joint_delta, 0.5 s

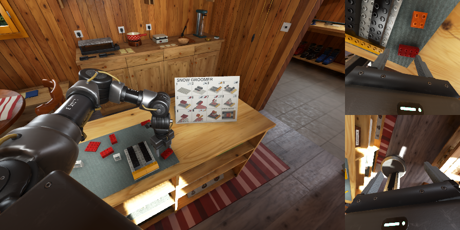R joints 136 41 -119 115 -78 31 159, 460 -306 381, 0 0 -100, 0 -100 0, 110. L joints 85 39 -108 106 -70 -9 46, 476 279 68, 0 0 -100, 94 -34 0, 68. Torso joints 786. Base. Head 28 42. Camera 125 39 688, 66 35 -67, 47 -88 0

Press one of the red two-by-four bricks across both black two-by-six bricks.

L498475507462496507522500 B500500500 E499500
